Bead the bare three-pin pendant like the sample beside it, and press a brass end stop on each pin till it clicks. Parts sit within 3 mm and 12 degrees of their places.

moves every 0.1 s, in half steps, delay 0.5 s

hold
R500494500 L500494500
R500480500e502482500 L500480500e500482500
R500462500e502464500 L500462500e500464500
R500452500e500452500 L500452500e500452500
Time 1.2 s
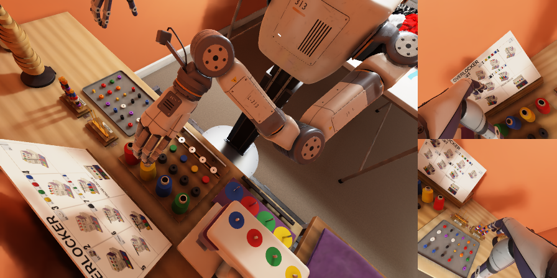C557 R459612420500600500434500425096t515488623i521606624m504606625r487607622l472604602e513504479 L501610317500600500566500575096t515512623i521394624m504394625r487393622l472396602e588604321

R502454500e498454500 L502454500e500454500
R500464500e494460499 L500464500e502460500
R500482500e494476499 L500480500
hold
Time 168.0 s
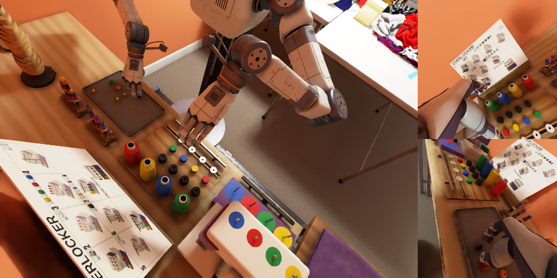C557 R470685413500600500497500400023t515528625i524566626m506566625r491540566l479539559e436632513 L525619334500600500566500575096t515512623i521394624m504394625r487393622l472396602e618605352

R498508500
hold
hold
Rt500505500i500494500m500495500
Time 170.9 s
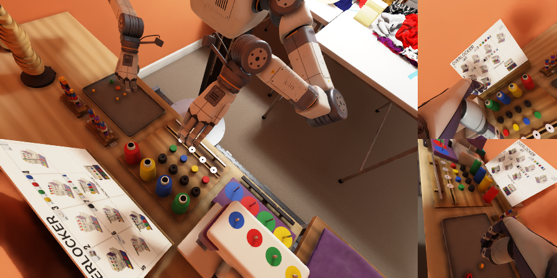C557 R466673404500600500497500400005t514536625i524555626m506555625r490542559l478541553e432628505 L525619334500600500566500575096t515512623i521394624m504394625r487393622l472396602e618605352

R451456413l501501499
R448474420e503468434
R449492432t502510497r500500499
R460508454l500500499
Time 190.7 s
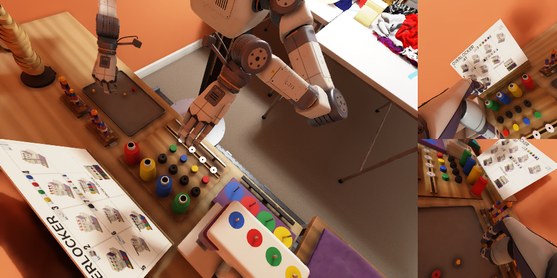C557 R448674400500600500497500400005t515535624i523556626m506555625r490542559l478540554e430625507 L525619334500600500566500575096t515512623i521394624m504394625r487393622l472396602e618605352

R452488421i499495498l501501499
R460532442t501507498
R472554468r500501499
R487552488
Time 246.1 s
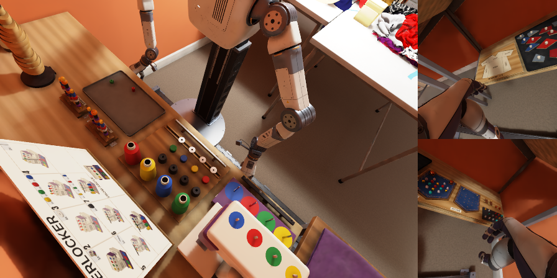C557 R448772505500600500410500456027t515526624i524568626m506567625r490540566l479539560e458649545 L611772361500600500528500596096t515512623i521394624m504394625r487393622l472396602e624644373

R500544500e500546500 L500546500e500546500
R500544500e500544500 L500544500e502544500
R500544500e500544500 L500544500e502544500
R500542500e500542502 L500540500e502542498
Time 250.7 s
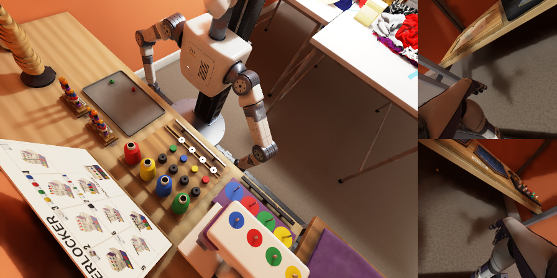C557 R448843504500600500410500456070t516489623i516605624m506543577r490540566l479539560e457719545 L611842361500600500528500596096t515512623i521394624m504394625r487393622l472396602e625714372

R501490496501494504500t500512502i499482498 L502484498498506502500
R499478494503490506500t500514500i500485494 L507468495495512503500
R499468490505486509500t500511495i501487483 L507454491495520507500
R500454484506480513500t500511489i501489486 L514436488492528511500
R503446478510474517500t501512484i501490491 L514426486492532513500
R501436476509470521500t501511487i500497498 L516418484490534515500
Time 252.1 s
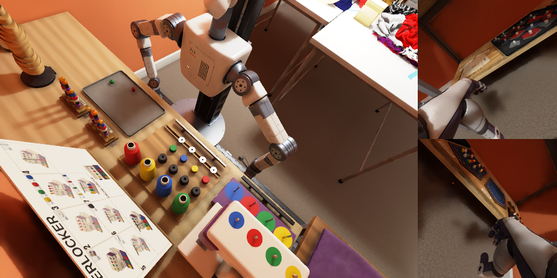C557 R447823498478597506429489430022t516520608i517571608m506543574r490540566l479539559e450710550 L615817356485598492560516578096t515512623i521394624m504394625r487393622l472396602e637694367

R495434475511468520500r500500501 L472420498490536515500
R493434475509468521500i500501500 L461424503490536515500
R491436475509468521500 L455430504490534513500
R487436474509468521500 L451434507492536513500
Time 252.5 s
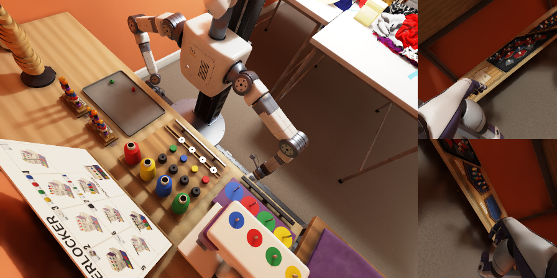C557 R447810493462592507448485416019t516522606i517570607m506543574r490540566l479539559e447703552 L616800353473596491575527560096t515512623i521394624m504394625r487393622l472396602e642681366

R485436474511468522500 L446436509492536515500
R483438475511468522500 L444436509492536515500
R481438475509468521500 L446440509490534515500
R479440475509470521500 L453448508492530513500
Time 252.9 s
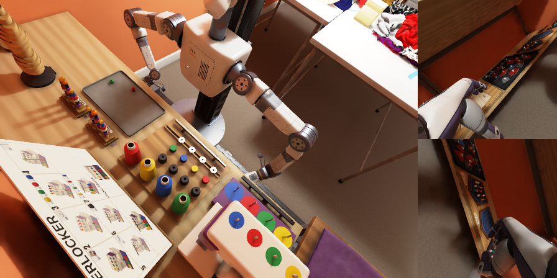C557 R445794487447585503473486405019t516523606i517571607m506543575r490540566l478539560e442696552 L609782353461592493585539535096t515512623i521394624m504394625r487393622l472396602e647669368

R481446477509472519500 L463458507494524511500
R483454479508476515500 L473470504497518508500
R486464484506480513500 L484480502497512504500
R491476489503486508500 L490490501
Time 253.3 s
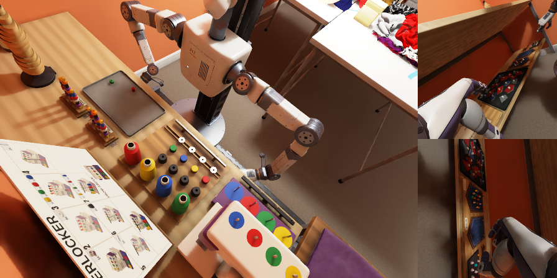C557 R442782482435576496496491400019t516523606i517571607m506543575r490540566l478539560e439687553 L599769355452588498587548512096t515512623i521394624m504394625r487393622l472396602e649662371

R495486493501492504500
R496492497 L500500500500500502500
hold
hold
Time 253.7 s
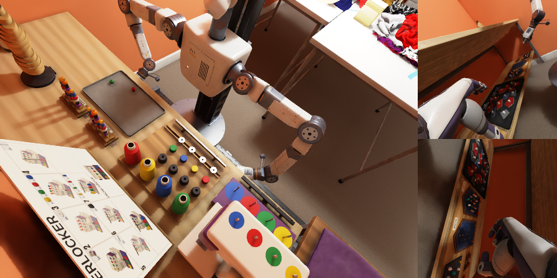C557 R438771477428568488515498401019t516523606i517571607m506543575r490540566l478539560e436678554 L591761356446584503584554496096t515512623i521394624m504394625r487393622l472396602e650658372

hold
R500504500 L500502500
R500508500 L500506500
R500514500e498514498 L500514500e504514503
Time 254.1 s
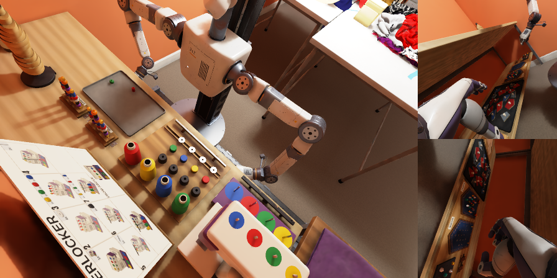C557 R436768476426566485520500402019t516523606i517571607m506543575r490540566l478539560e436674555 L591760356446584503584554495096t515512623i521394624m504394625r487393622l472396602e651658372

R500520500e498520500 L500522500e503522505
R500526500e500528500 L500528500e503528505
R500534500e500534500 L500534500e502532502
R500542500e500542500 L500540500e500540500
R500548500e500548500 L500548500e500548500
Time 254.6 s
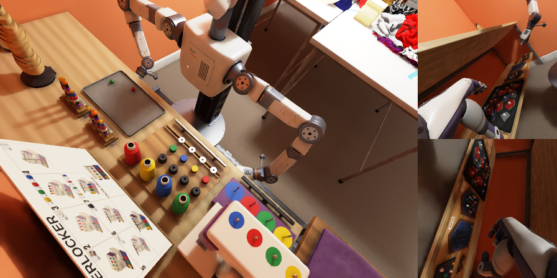C557 R436769476426566485520500402019t516523606i517571607m506543575r490540566l478539560e436675555 L591761356446584503584554495096t515512623i521394624m504394625r487393622l472396602e650658372

R500554500e500552500 L500554500e498552498
R500558500e500558498 L500560500e497556495
R500556500e500556498 L500556500e497554495
R500552500e500552500 L500552500e500550500
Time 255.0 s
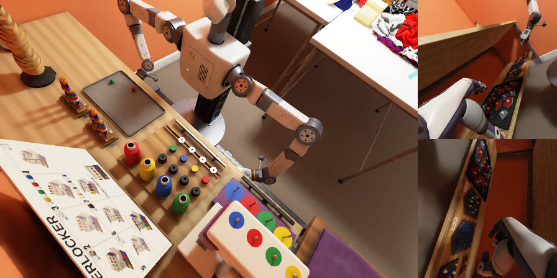C557 R436773476426566485520500402019t516523606i517571607m506543575r490540566l478539560e436680554 L591765356446584503584554495096t515512623i521394624m504394625r487393622l472396602e651664373

R500550500e500550500 L500550500e500550500
R500550500e500550500 L500550500e500548500
R500548500e500548500 L500548498e500546500
R500546500e500548500 L500546500e502546502
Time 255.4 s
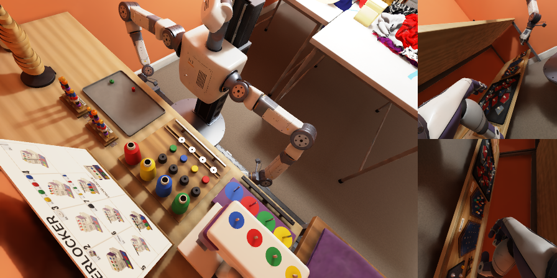C557 R436783476426566485520500402019t516523606i517571607m506543575r490540566l478539560e436691554 L591775356446584503584555495096t515512623i521394624m504394625r487393622l472396602e650674372

R500548500e500548500 L500548500e502548502
R500550500e500550500 L500550500e500548500
R500550500e500550500 L500550500e498548498
R500550500e500550500 L500550500e500550500
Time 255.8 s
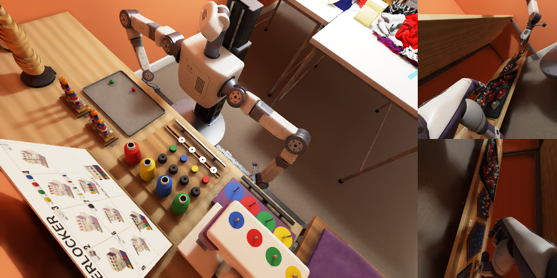C557 R436795476426566485520500402019t516523606i517571607m506543575r490540566l478539560e436701554 L591787356446584503584554495096t515512623i521394624m504394625r487393622l472396602e650684372

R500548500e500548500 L500548500e502548502
R500548500e500548500 L500548500e500548500
R500546500e500546500 L500546500e500546500
R500544500e500546500 L500546500e500544500
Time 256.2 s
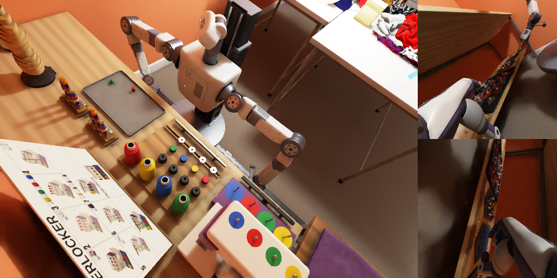C557 R436804476426566485520500402019t516523606i517571607m506543575r490540566l478539560e436710554 L591797356446584503584554495096t515512623i521394624m504394625r487393622l472396602e650694372

R500546500e500548500 L500546500e500546500
R500550500e500550500 L500550500e500550500
R500552500e500552500 L500550500e500550500
R500552500e500552500 L500552500e500550500
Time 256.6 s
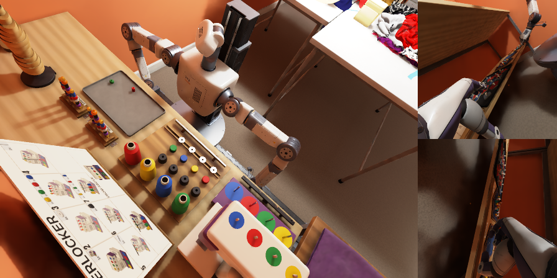C557 R436813476426566485520500402019t516523606i517571607m506543575r490540566l478539560e436720554 L591805356446584503584555495096t515512623i521394624m504394625r487393622l472396602e650704372

R500550500e500550500 L500550500e500550500
R500550500e500550500 L500550500e502550502
R500548500e500548500 L500548500e502548502
R500548500e500548500 L500548500e500548500
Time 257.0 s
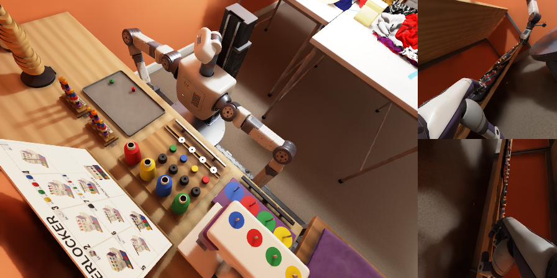C557 R436823476426566485520500402019t516523606i517571607m506543575r490540566l478539560e436730554 L591816356446584503584554495096t515512623i521394624m504394625r487393622l472396602e650713372

R500546500e500546500 L500548500e500546500
R500546500e500546500 L500546500e500546500
R500544500e500544500 L500544500e500544500
R500542500e500542500 L500542500e500540500
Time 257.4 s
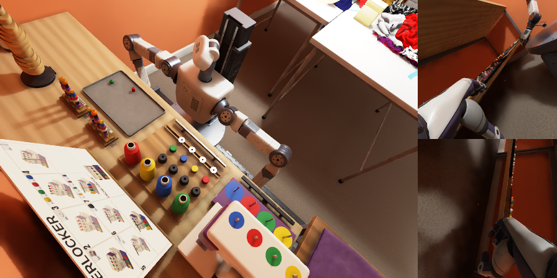C557 R436834476426566485520500402019t516523606i517571607m506543575r490540566l478539560e436740554 L591826356446584503584554495096t515512623i521394624m504394625r487393622l472396602e650723372

R500542500e500542500 L500542500e500542500
R500544500e500544500 L500544500e500544500
R500544500e500544500 L500544500e500544500
R500544500e500544500 L500544500e500542500
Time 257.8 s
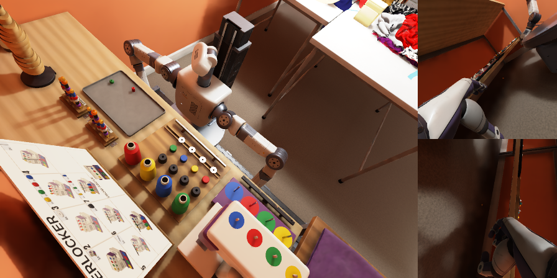C557 R436843476426566485520500402019t516523606i517571607m506543575r490540566l478539560e436749554 L591835356446584503584554495096t515512623i521394624m504394625r487393622l472396602e650732372

R500544500e500544500 L500544500e500544500
R500544500e500544500 L500542500e502542502
R500538500e500540502 L500538500e503538505
R500532500e500532502 L500532500e503534506
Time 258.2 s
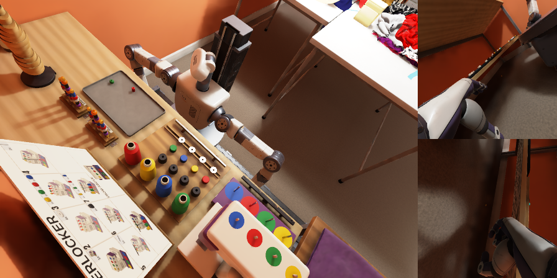C557 R436851476426566485520500402019t516523606i517571607m506543575r490540566l478539560e436758554 L591844356446584503584554495096t515512623i521394624m504394625r487393622l472396602e650741372

R500524500e500524502 L500526500e503526505
R500516500e500516500 L500516498e502516502
R500510500e500510500 L500510500e500508500
hold
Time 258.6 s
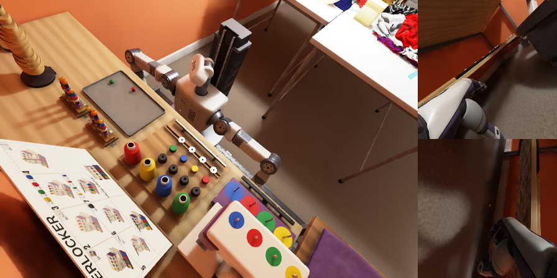C557 R436860476426566485520500402019t516523606i517571607m506543575r490540566l478539560e436766554 L591852356446584503584554495096t515512623i521394624m504394625r487393622l472396602e650750372

R500502500
hold
hold
R502506488
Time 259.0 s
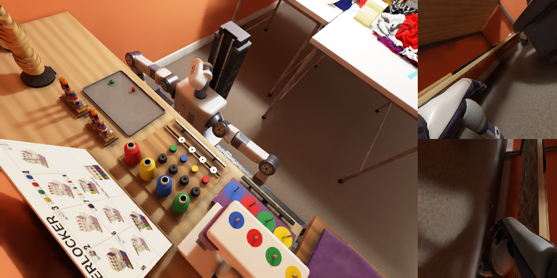C557 R436865476426566485520500402019t516523606i517571607m506543575r490540566l478539560e436771554 L591858356446584503584554495096t515512623i521394624m504394625r487393622l472396602e651755373

R502510472
R502516454
R504520442
R505524436
R505524434
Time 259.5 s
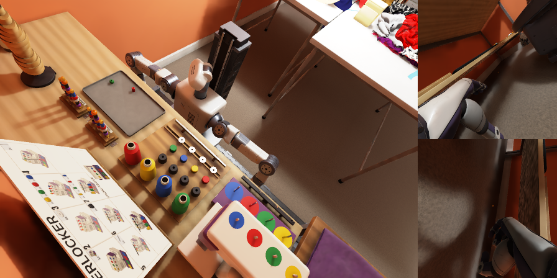C557 R436865476426566485520500402019t516523606i517571607m506543575r490540566l478539560e436772554 L591858356446584503584554495096t515512623i521394624m504394625r487393622l472396602e651755373

R505522432
R505522434
R505522434
R505522436
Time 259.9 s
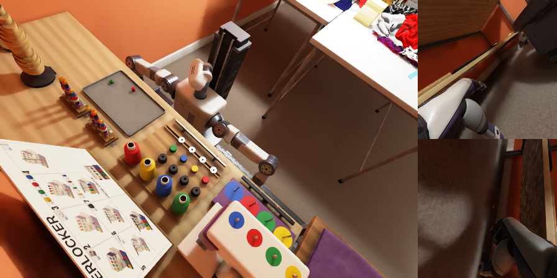C557 R437868470426566485520500402019t516523606i517571607m506543575r490540566l478539560e436779552 L591858356446584503584554495096t515512623i521394624m504394625r487393622l472396602e651755373

R505522434e500552454
R503520434
R503518434
R505516432500498500500
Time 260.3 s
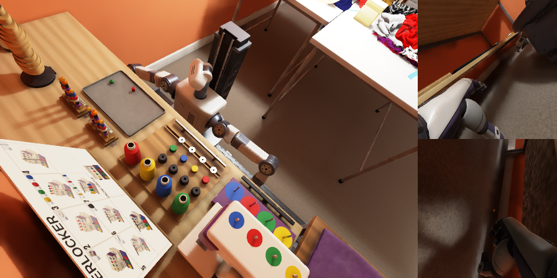C557 R438872456426566485520500402019t516523606i517571607m506543575r490540566l478539560e437792546 L591858356446584503584554495096t515512623i521394624m504394625r487393622l472396602e651755373

R505514432
R503514432
R503512432
R503510432
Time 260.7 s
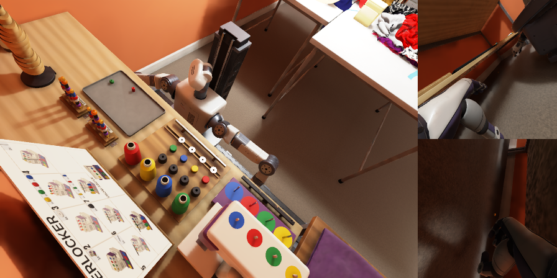C557 R438877442426566485520500402019t516523606i517571607m506543575r490540566l478539560e437803537 L591858356446584503584554495096t515512623i521394624m504394625r487393622l472396602e651756373

R504510430
R503510432e506526438
R503510432500500500500e507522436
R503508434
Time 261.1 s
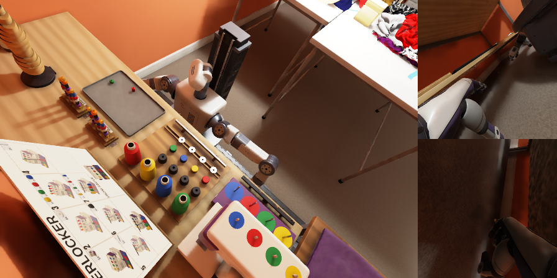C557 R439880428426566484521500402019t516523606i517571607m506543575r490540566l478539560e439811528 L591858356446584503584554495096t515512623i521394624m504394625r487393622l472396602e651756373

R504508444
R501506460
R501504478
R501500492
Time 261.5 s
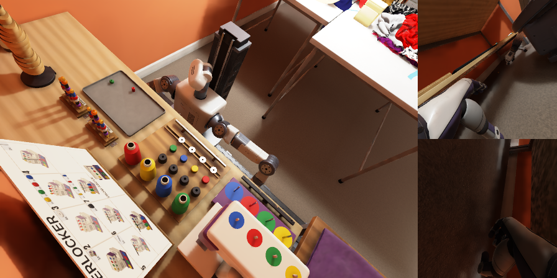C557 R440882416426566484521500402019t516523606i517571607m506543575r490540566l478539560e440817516 L591858356446584503584554495096t515512623i521394624m504394625r487393622l472396602e651756373

hold
hold
hold
R500500500
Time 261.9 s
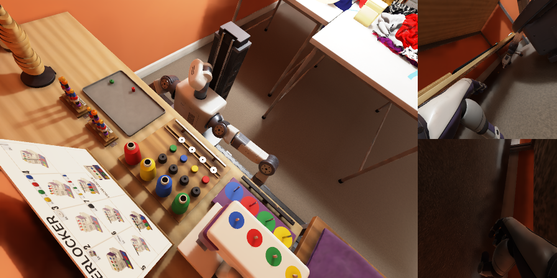C557 R440884404426565485521500402019t516523606i517571607m506543575r490540566l478539560e442821506 L591858356446584503584554495096t515512623i521394624m504394625r487393622l472396602e651756373

Re517516510
Re537532523
Re552540529
Re557540526
Re561538525
